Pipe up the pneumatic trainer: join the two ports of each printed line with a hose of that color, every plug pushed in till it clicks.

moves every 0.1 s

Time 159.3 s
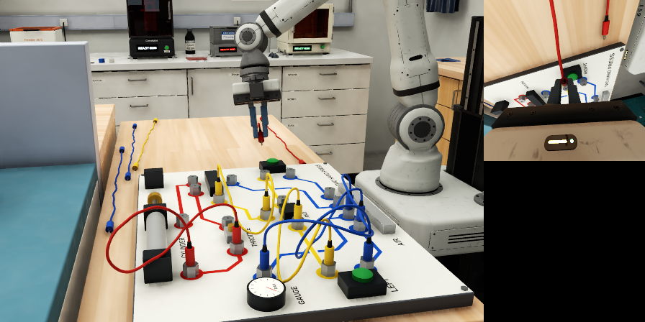C518 R509573530509596472600491501012e585472548

R468494460523507498500
R468496460523507498500
R468496460523507499500
R469496460523507499500
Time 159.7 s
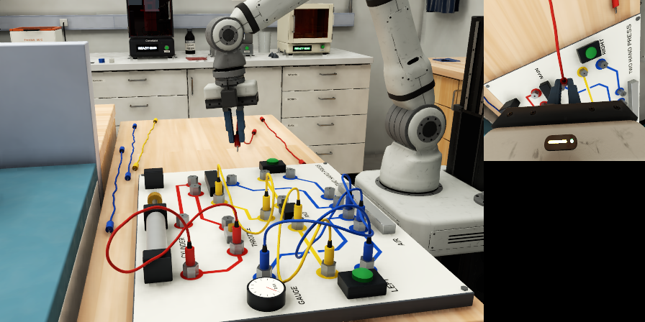C518 R496571512511599505599490488012e573476537

R469497460523507498500
R469499461524507498500
R470502463525506499500
R474506466524506499500
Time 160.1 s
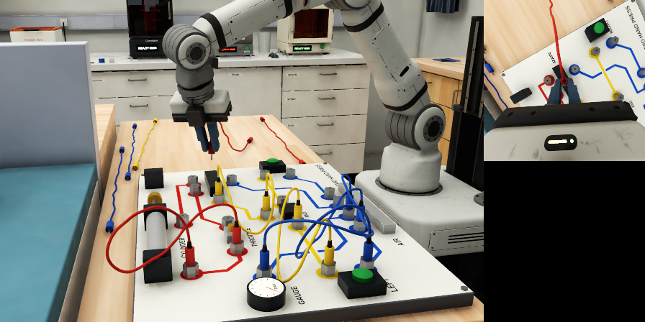C518 R482571496515591539597495475012e554489519

R477510471522506498500
R483513480518505498500
R489515488513503499500
R495511495508502500500
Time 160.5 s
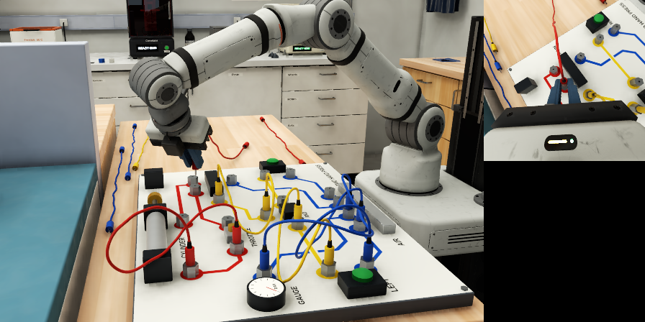C518 R476576488520579558595500468012e540508504

R498508499504501500500
hold
hold
hold
hold
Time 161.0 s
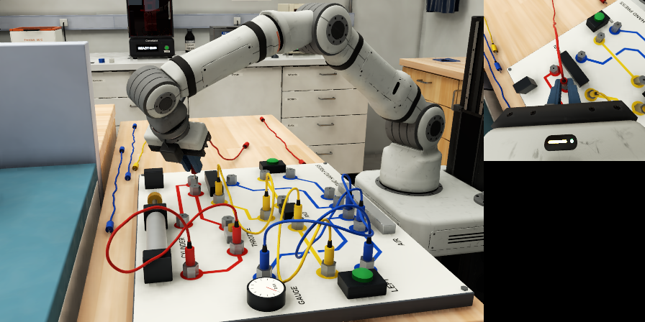C518 R476578488520578560595500468012e539510502

hold
R501503500
R501506501
R500507500
R500506500
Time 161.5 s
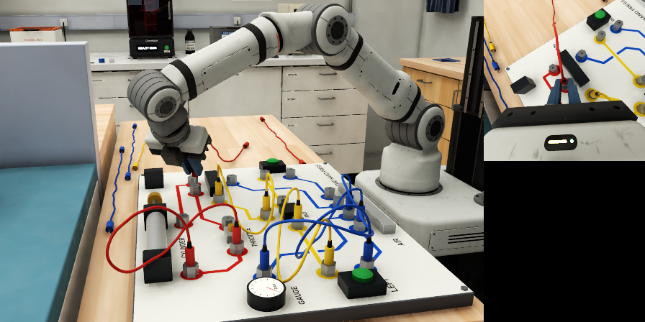C518 R476580488520578560595500468012e539511502

R500506500
R500506500
R500505500
R500503500
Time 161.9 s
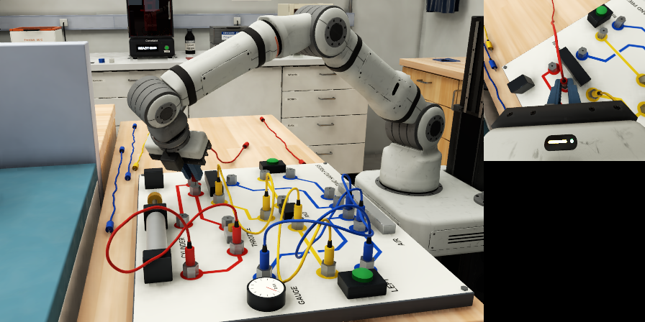C518 R476582488520578560595500468012e538511502

hold
hold
R500506500
R500511500
R500515500
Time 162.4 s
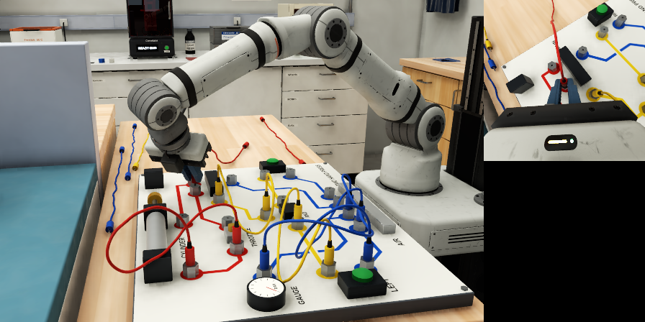C518 R476583488520577560595501468012e538512502

R501516500
R501518501499500499500
R500517501
hold
